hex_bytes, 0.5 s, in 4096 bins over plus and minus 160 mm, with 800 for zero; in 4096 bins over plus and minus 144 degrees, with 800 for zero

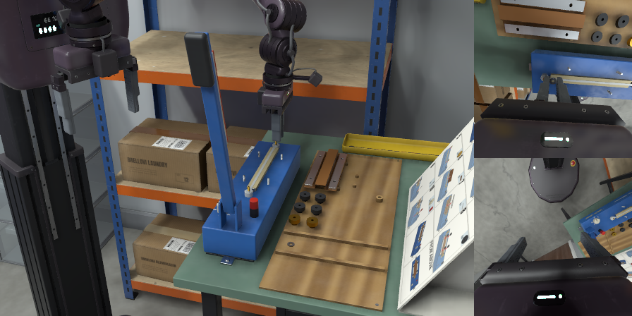R -233 352 844, 0 100 0, 72 0 69, 110. L 80 568 1210, 0 100 0, -31 0 -95, 14. Base. Camera 676, -1 46 89, 100 3 0

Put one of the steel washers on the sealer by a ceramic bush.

7F88018028008008000007A273C8D6800800800E71800800800
